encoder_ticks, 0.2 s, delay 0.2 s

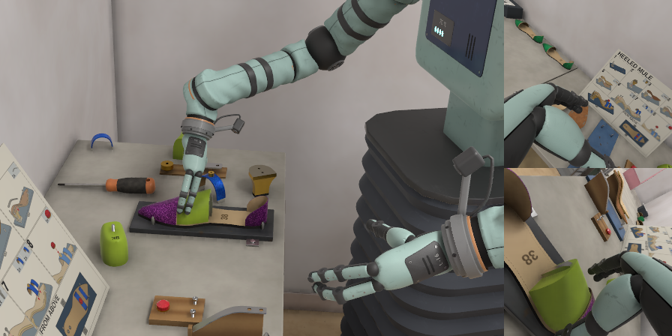R joints 17 39 -27 86 86 -65 -47, 440 -235 57, 19 -6 -98, 27 96 -1, 81, tips 13 -4 104, 18 89 104, 3 89 105. L joints -22 40 26 130 90 -65 87, 352 343 313, 40 -84 -36, -80 -51 31, 81, tips 13 10 103, 18 -89 104, 3 -89 105. Torso joints 386. Base. Camera 624 959 769, -22 -85 -47, -97 23 5
2239,2490,1742,3027,3028,1313,1508,81,13,-4,104,18,89,104,3,89,105,1803,2505,2343,3529,3076,1306,3039,81,13,10,103,18,-89,104,3,-89,105,386,0,0,2048

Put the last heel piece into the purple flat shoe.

2275,2466,1751,3067,2895,1305,1762,65,13,2,104,18,80,105,4,77,105,1803,2504,2342,3528,3076,1306,3038,81,13,10,103,18,-89,104,3,-89,105,387,0,0,2048
